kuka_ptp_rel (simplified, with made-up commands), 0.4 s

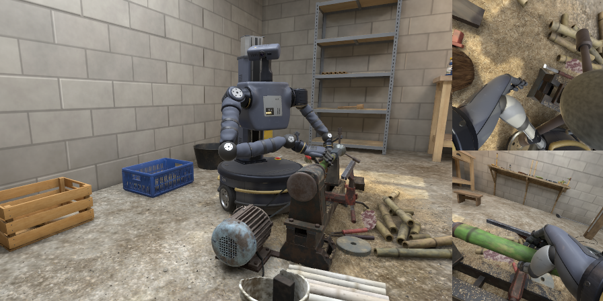R joints 34 25 -71 114 13 -41 58, 416 117 344, 5 56 -83, 78 50 38, 33, tips 15 19 124, 22 67 125, 5 67 125, -11 65 122, -28 87 110. L joints 95 139 -145 100 124 -35 28, 112 473 229, 41 -78 -48, -22 -59 78, 96, tips 14 29 115, 21 -105 125, 4 -105 125, -13 -106 122, -28 -102 103. Torso joints 171. Base. Camera 1442 -951 679, -88 44 -19, 44 90 0

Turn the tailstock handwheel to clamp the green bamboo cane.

R: PTP_REL {A1 -0.13, A2 0.11, A3 0.07, A4 0.10, A5 -0.09, A6 0.15, A7 0.00}
R: GRIP(44.1)
R: SET_thumb({thumb_x -1.8, thumb_y -17.0, thumb_z 2.6})
R: SET_index({index_x 0.8, index_y 12.9, index_z 1.7})
R: SET_middle({middle_x 0.0, middle_y 11.6, middle_z 1.5})
R: SET_ring({ring_x -0.1, ring_y 10.5, ring_z 0.7})
R: SET_little({little_x 0.0, little_y 6.7, little_z -2.4})
L: PTP_REL {A1 -3.54, A2 3.98, A3 5.77, A4 -0.61, A5 2.07, A6 -6.15, A7 -4.18}
L: GRIP(75.1)
SET_base({forward 0.1, left 0.0, turn_left -0.06})
